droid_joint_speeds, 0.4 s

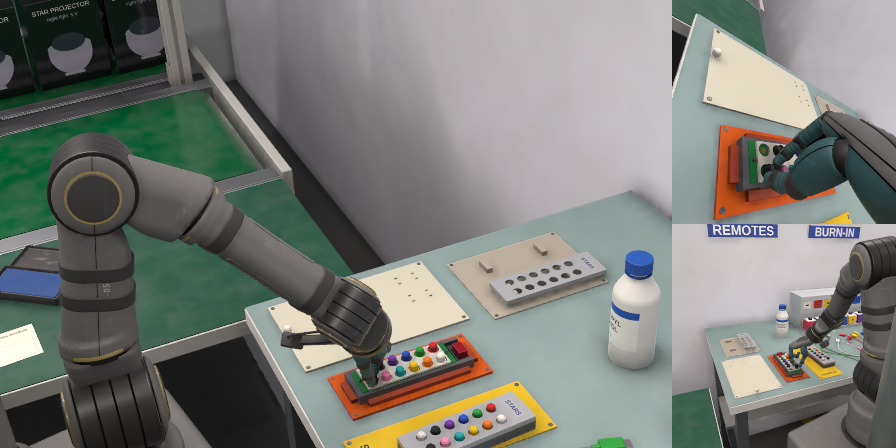R joints 102 -10 82 137 69 45 -111, 392 -4 36, 2 1 -100, 77 64 2, 3, tips 13 28 104, 13 49 106, 5 37 60. Torso joints 495. Base. Camera -159 -921 965, 41 73 -55, 84 -53 -8

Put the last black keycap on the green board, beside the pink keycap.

[0.11, 0.00, 0.11, 0.01, 0.03, -0.01, -0.03, 0.91, 0.000, -0.013, 0.000, 0.000, 0.012, 0.000, 0.000, 0.000, 0.000, -0.001, 0.000, 0.000, 0.000]
